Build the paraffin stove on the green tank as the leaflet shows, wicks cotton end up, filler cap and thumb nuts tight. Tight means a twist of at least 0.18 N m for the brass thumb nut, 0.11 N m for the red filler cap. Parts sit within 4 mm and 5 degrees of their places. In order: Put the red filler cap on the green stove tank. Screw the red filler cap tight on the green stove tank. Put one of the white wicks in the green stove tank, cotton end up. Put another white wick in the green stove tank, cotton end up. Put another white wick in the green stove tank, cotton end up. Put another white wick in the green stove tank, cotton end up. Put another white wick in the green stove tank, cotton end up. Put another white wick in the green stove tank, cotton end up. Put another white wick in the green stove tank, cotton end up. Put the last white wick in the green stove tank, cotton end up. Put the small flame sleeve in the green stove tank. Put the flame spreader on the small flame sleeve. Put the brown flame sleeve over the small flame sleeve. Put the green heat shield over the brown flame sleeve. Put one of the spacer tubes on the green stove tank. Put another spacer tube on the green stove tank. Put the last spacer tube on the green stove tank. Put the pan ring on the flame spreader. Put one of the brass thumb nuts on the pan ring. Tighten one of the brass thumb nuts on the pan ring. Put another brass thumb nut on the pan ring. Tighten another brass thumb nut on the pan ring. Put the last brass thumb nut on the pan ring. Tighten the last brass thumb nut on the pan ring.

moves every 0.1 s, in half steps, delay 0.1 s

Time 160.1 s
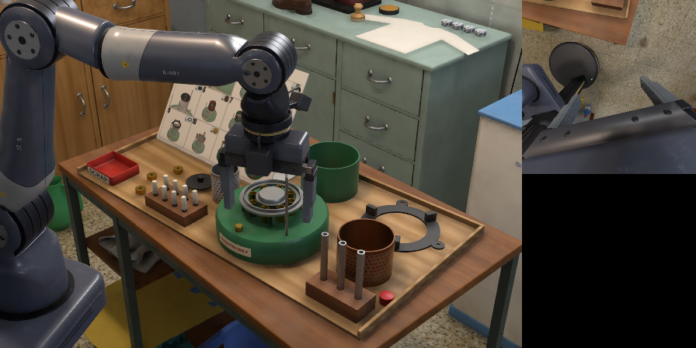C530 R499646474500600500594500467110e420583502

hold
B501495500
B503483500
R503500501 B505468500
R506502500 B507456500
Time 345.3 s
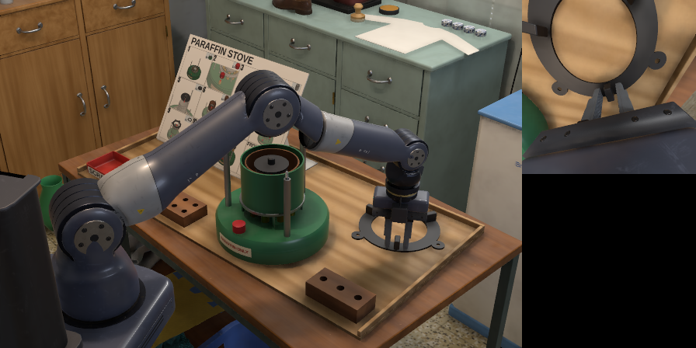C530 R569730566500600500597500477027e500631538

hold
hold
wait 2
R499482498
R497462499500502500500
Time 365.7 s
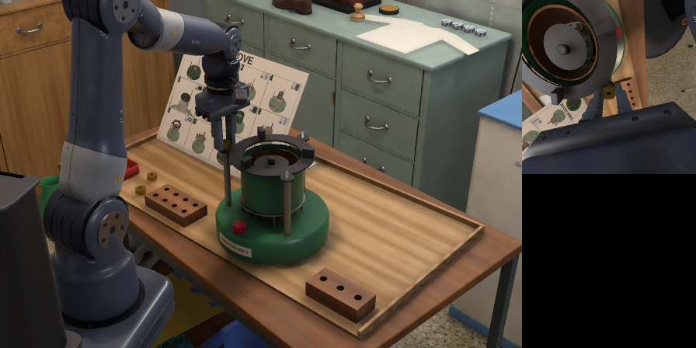C530 R478680589500600500421500439024e437581527

R502500499500612500500
R502500499500596500500
R502500499500570500514
R501500497500512500508
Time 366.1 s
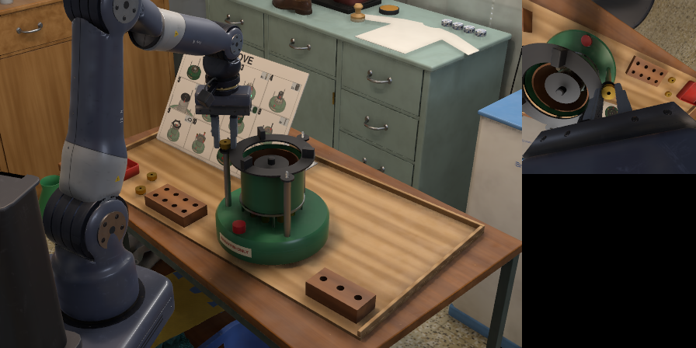C530 R478680589500600500402500522024e437581527

R501500497500456500500
R499498498500416500500
R500498500500396500500
R500500500500390500500
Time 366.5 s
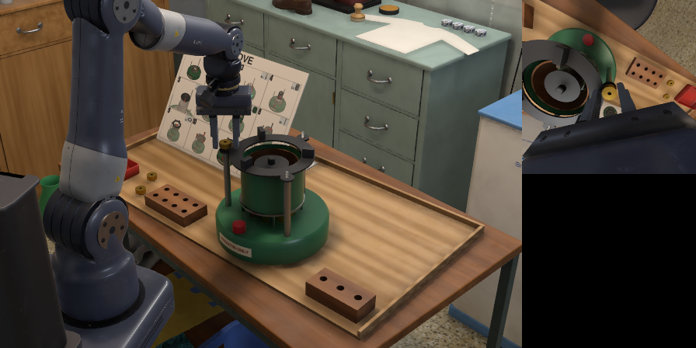C530 R478680589499600499400499494032e437581527

R499500498500388500500
R499500498500386500500
R499498498501386502500
R500498500501386502500
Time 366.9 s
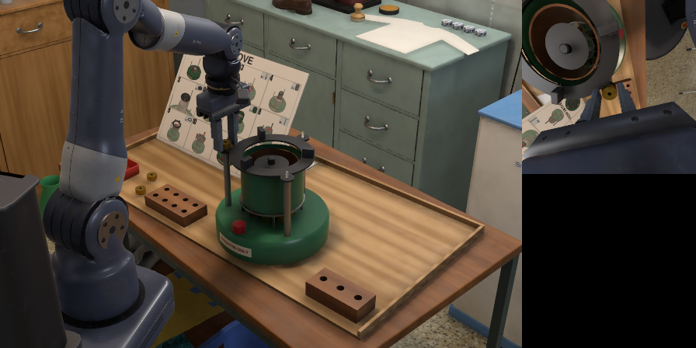C530 R478680589500600499439499421032e437581527

R502500499503386501500
R499500498502388499500
R499500498500388500500
R499498498500388500500
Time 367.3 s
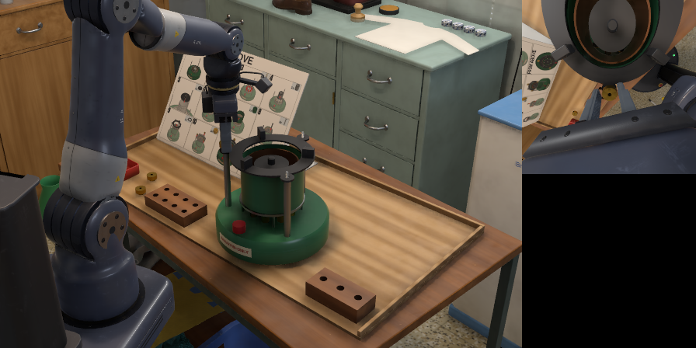C530 R478680589500600500530500405032e437581527

R502500499500388500500
R499500498500386500500
R499500498500386500500
R499498498500386500500
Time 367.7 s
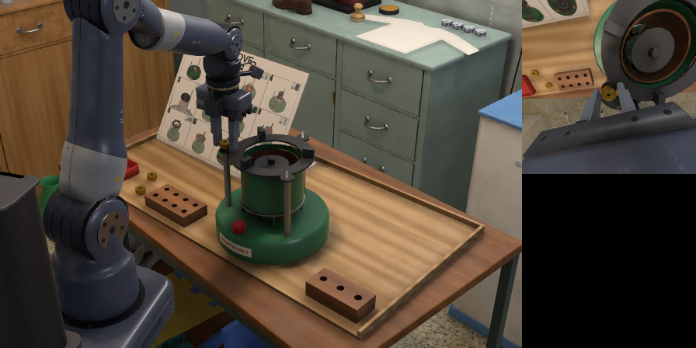C530 R478680589500600499587500451032e437581527

R500498500500388500500
R500500500501386502500
R499500498501388502500
R501498497500390500500
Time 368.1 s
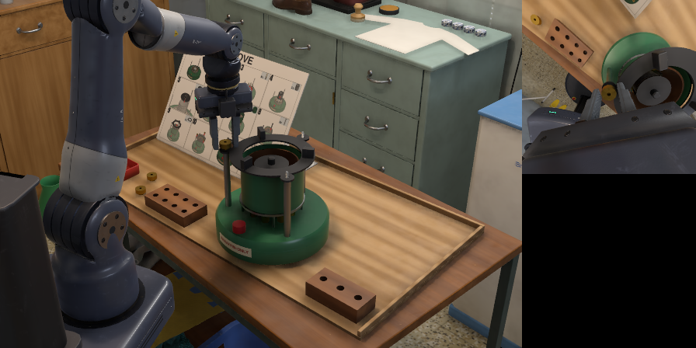C530 R478680589499600499594501535032e437581527

R501498497502386499500
R499500498502386499500
R499500498500388500500
R500500500500388500500
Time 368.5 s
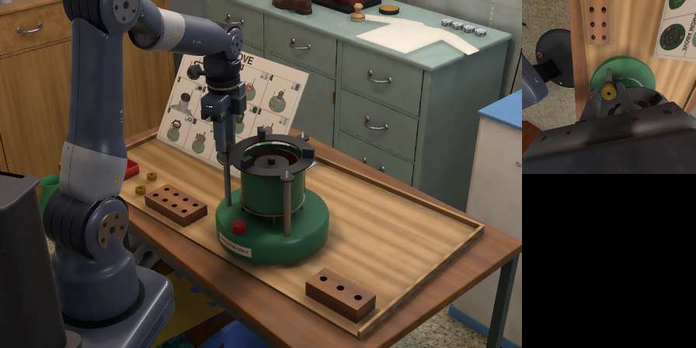C530 R478680588500600500535501594032e437581527

R500500500500392500500
R499498498500408500500
R499498498500428500500
R499500498500458500500
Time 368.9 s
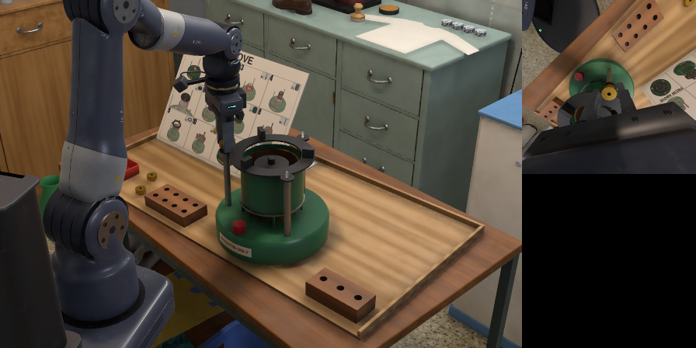C530 R478680588500600499458501591032e437581527

R500500500
hold
hold
R501500497501530502489
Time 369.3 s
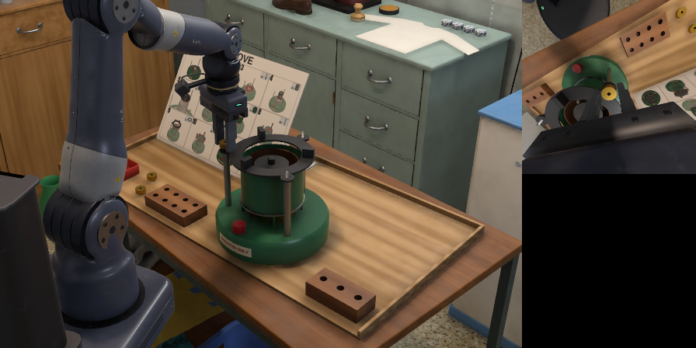C530 R478680589500600499442501581032e437581527

R501500497500560500500
R499498498500586500500
R499498498500604500500
R499498498500612500500
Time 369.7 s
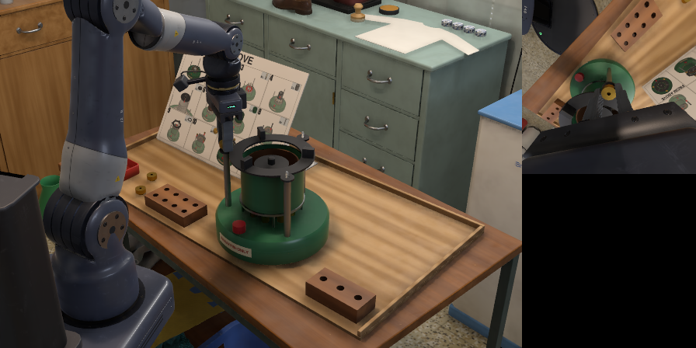C530 R478680589499600499478501598025e437581527

R499498498499612498495
R499498498499612498500
R499498498500610500500
R499498498500612500500
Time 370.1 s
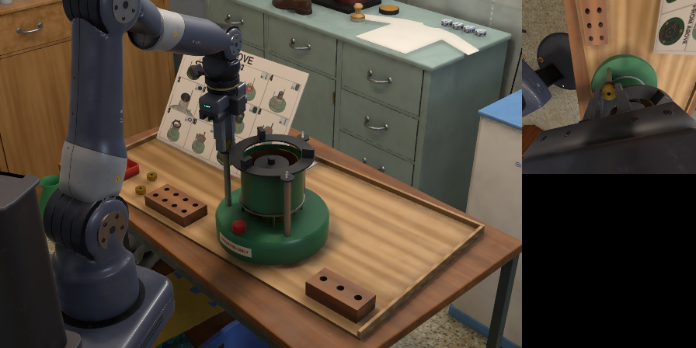C530 R478680589500600499560500580024e437581527

R499498498500614500500
R500498500500614500500
R500498500500614500500
R500498500500612500500
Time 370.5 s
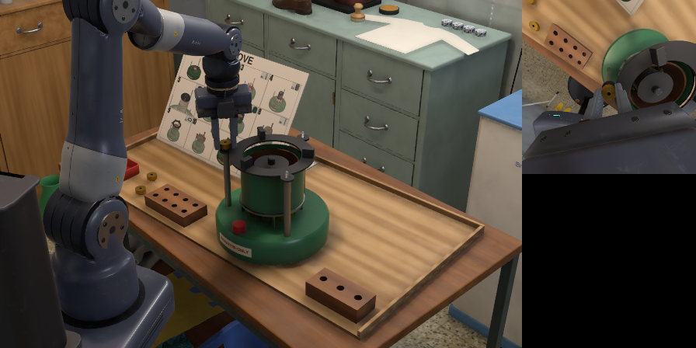C530 R478680588500600499600500507024e437581527

R502498499500612500500
R502498499500614500500
R502498499500614500500
R502498499500614500500
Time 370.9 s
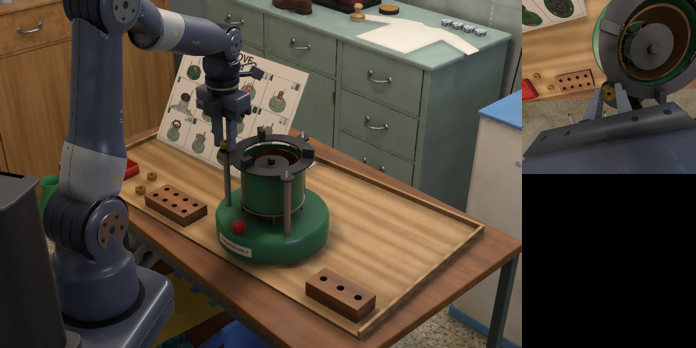C530 R478680588500600499571500430024e437581527

R502498499500612500500
R501498497500614500500
R501498497498612501500
R501498497498612501500
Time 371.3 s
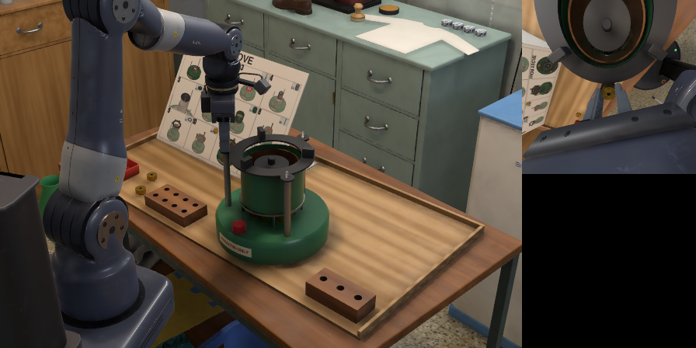C530 R478680589499600500481500402024e437581527

R501500497499610498500
R501500497499612498500
R501500497498612501500
R501500497498614501500
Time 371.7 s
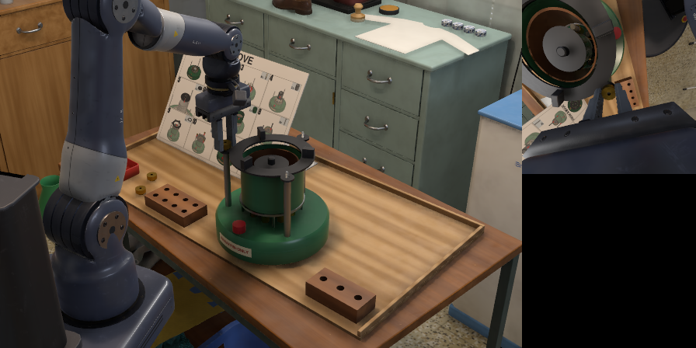C530 R478681589500600500414499449024e437581527

R501498497499610498500
R501498497499594498500
R501500497500566500514
R501500497500512500508
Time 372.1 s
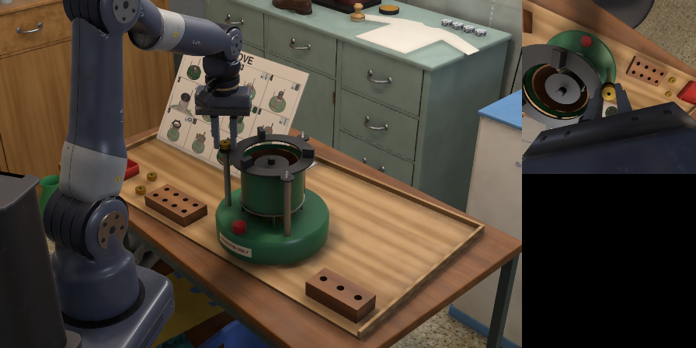C530 R478681589500600500401500516024e437581527

R501498497500456500500
R499498498500416500500
R499500498500396500500
R500500500500388500500
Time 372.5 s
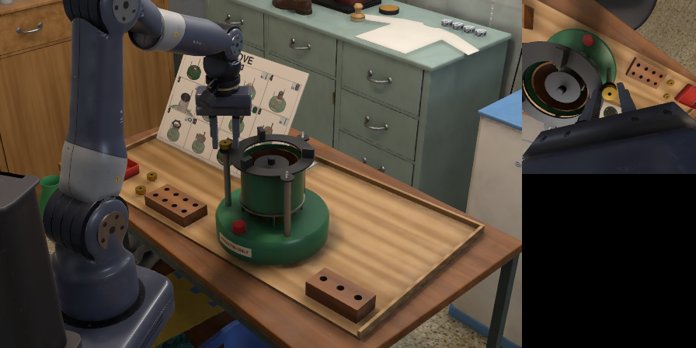C530 R478680588500600500401500484032e437581527

R500500500500386500500
R500498500500386500500
R499498498500388500500
R499500498501386502500
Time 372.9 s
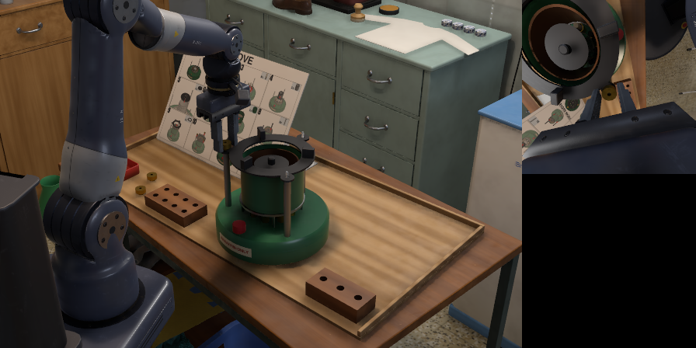C530 R478680588500600499439499421032e437581527

R499500498501388502500
R500500500500388500500
R500498500502386499500
R500500500501386502500
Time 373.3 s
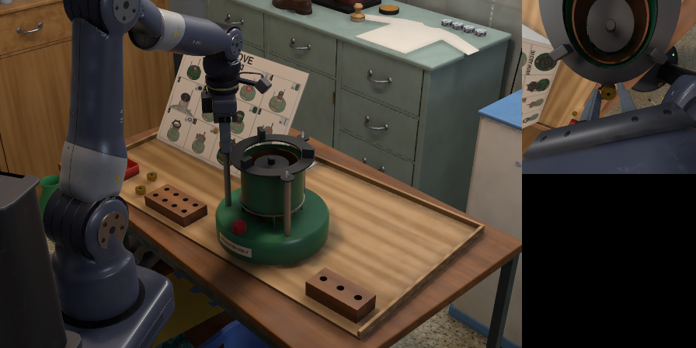C530 R478680588500600499520499402032e437581527

R501500497500386500500
R501500497500388500500
R499498498500390500500
R500498500500388500500
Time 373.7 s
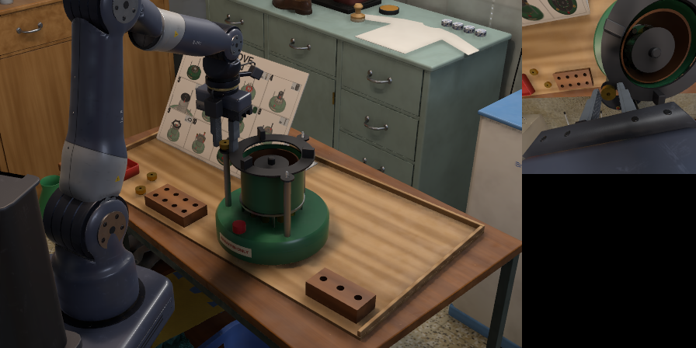C530 R478681588500600499592500461032e437581527

R500500500500388500500
R500500500501388502500
R499500498501388502500
R499498498502388499500
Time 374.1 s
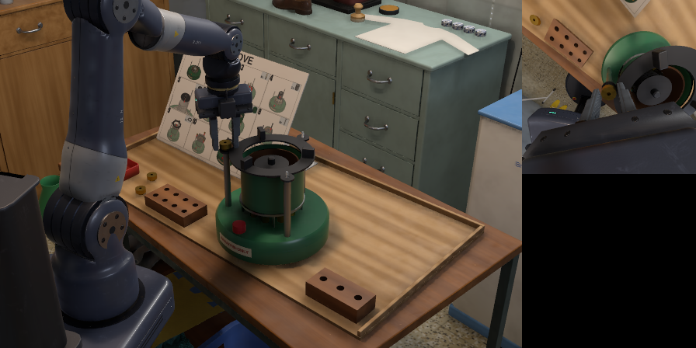C530 R478681589499600499590501544032e437581527

R499498498502386499500
R500500500500386500500
R502500499500388500500
R501500497500390500500
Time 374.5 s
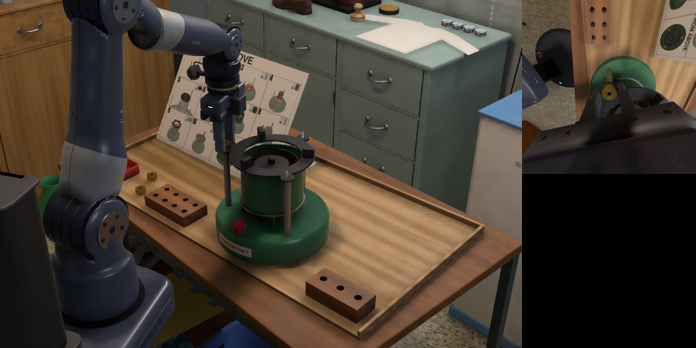C530 R478681589500600499525501597032e437581527

R499498498500390500500
R500498500500406500500
R500500500502426499500
R499500498501460502500
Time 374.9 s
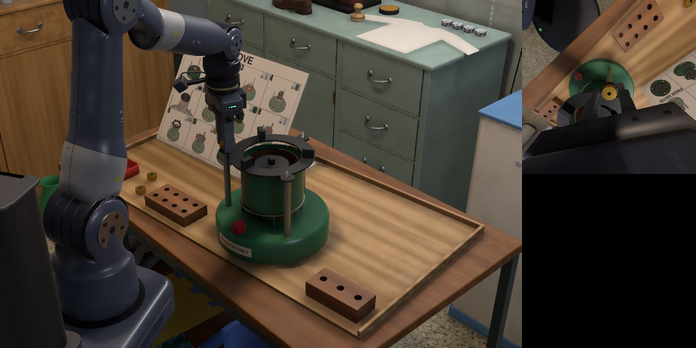C530 R478680588500600499457501590032e437581527

hold
R502500499500500500500
hold
R499500498500506500489
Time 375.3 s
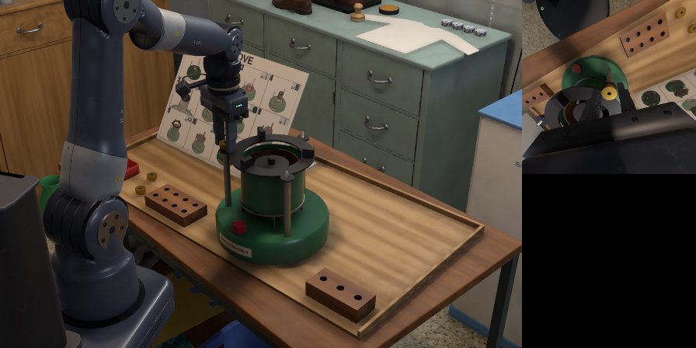C530 R478681588499600499442500581032e437581527

R499498498500528500500
R500498500500558500500
R502498499499586498500
R502498499499604498500
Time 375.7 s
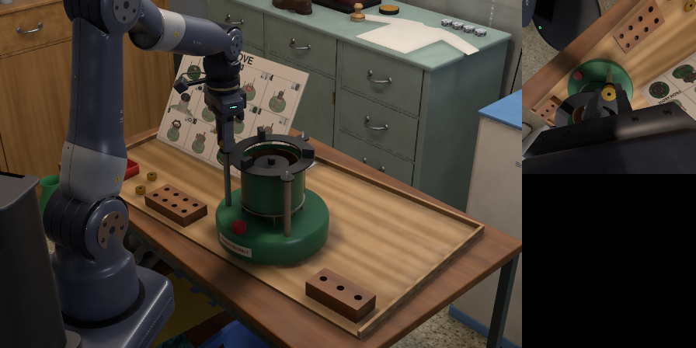C530 R478681588499600499469501595024e437581527

R501498497500612500496
R501498497500614500500
R501498497500614500500
R501498497499614498500
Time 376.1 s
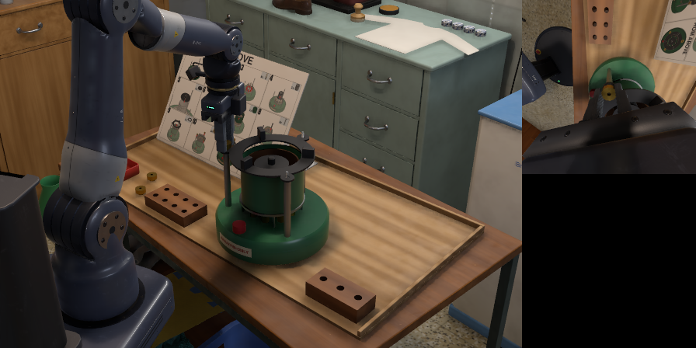C530 R478681589499600500559501581024e437581527

R501498497497614499500
R501498497498614501500
R501498497500612500500
R501498497500610500500
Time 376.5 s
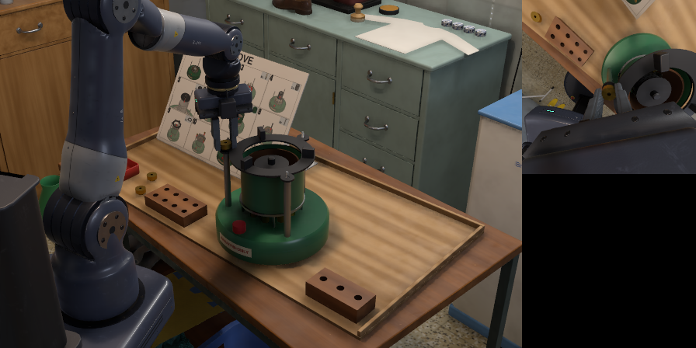C530 R478681589500600499598500518024e437581527

R501498497500612500500
R501498497500612500500
R501498497498612501500
R499498498498614501500
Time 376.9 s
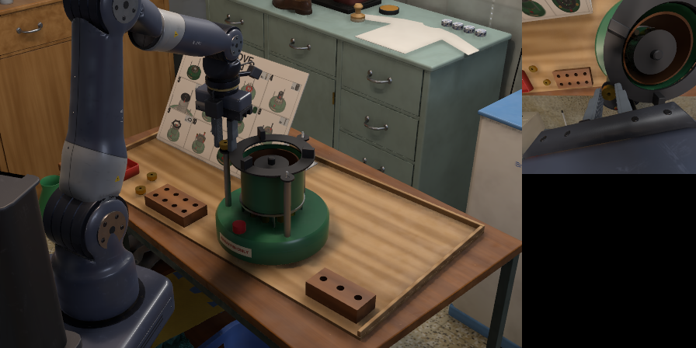C530 R478681589500600500578500437024e437581527

R499498498500614500500
R499498498499612498500
R499498498499612498500
R499498498500614500500
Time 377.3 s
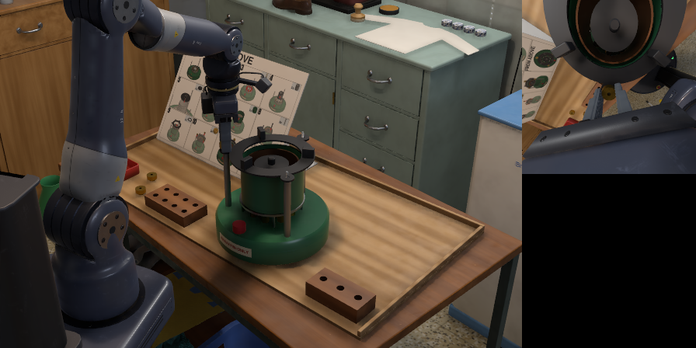C530 R478681589500600499493499400024e437581527

R499498498500614500500
R499498498500612500500
R499498498500612500500
R499498498498612501500
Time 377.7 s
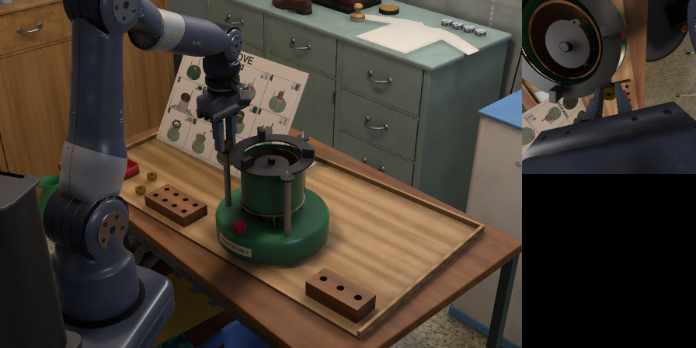C530 R478681588500600500426500432024e437581527

R499498498498612501500
R500498500500610500500
R500498500500594500500
R502498499500568500515
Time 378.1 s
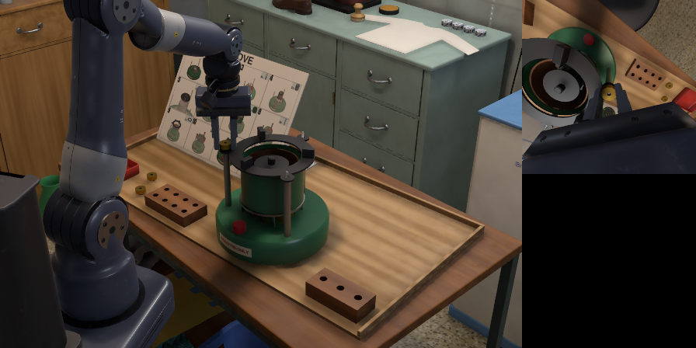C530 R478681588499600499401500516024e437581527

R502498499500512500508
R499498498500456500500
R499500498500416500500
R499500498500396500500
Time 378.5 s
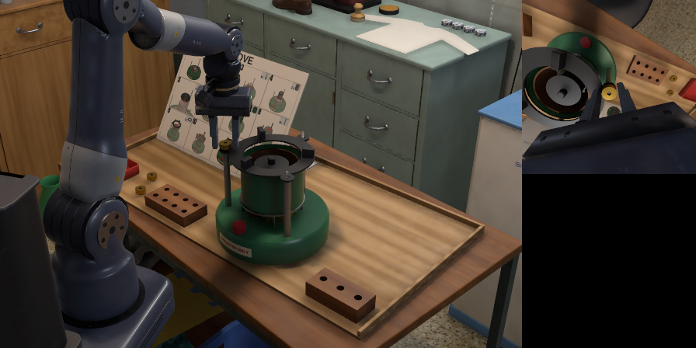C530 R478681588500600499400500504032e437581527

R500500500500390500500
R500500500500390500500
R499500498501388502500
R499500498501386502500
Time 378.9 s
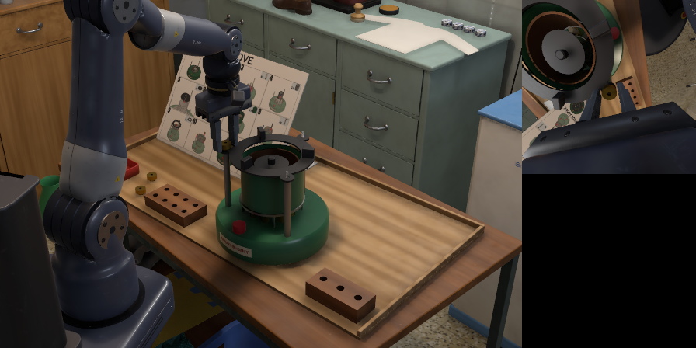C530 R478681589500600499430499428032e437581527

R501500497500386500500
R500498500502388499500
R500498500503388501500
R499500498500388500500
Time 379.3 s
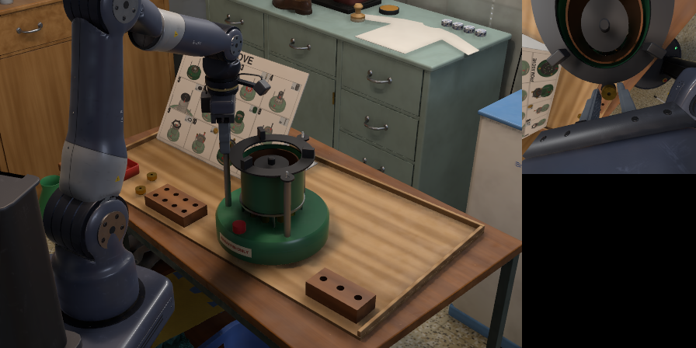C530 R478681589500600500520500402032e437581527

R501500497500386500500
R500498500500388500500
R500498500500388500500
R499500498500388500500
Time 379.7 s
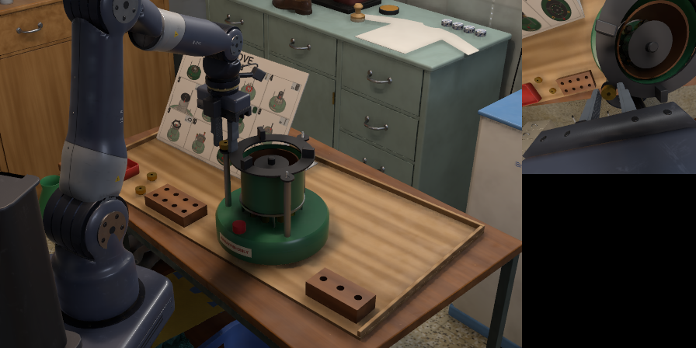C530 R478681589500600499582500443032e437581527

R499500498500390500500
R500500500500388500500
R500498500500388500500
R501498497500388500500
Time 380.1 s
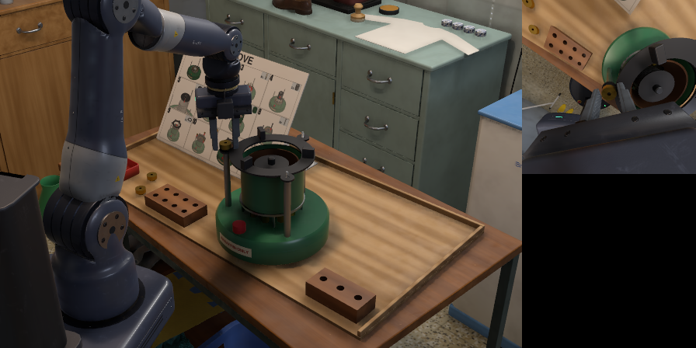C530 R478681589500600499597500524032e437581527

R501500497501386502500
R499500498501388502500
R500500500500388500500
R500498500502386499500
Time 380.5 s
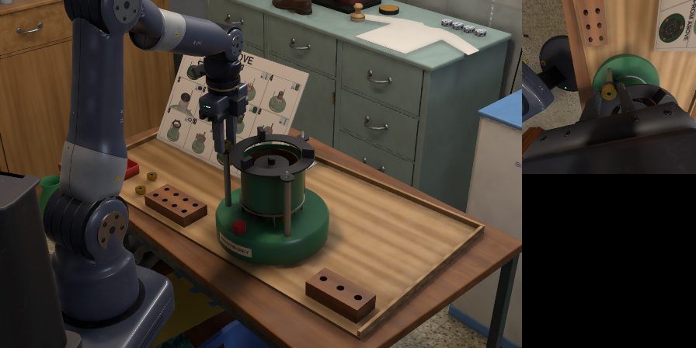C530 R478681588499600499545501590032e437581527

R500500500502390499500
R499500498500392500500
R499500498500406500500
R502498499500426500500
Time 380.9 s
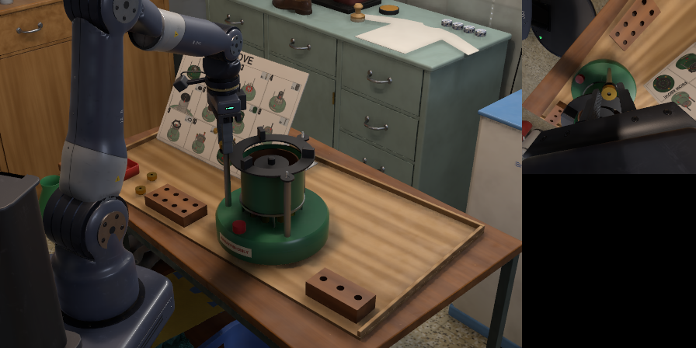C530 R478681588500600499465501594032e437581527

R501498497500458500500
hold
hold
R500500500
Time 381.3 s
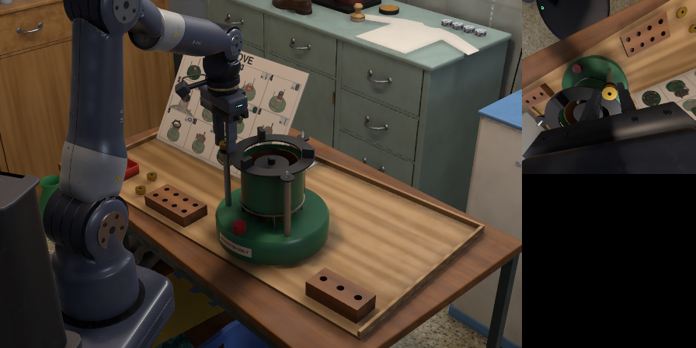C530 R478681588500600499442501581032e437581527

R500500500500506500489
R500500500500528500500
R499498498500556500500
R499498498500586500500
R499498498500604500500
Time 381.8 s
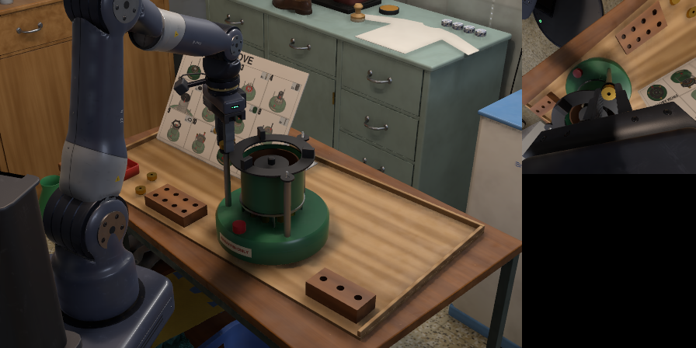C530 R478681589500600499461501592024e437581527

R499498498500610500496
R499498498500614500500
R499498498500614500500
R499498498500612500500
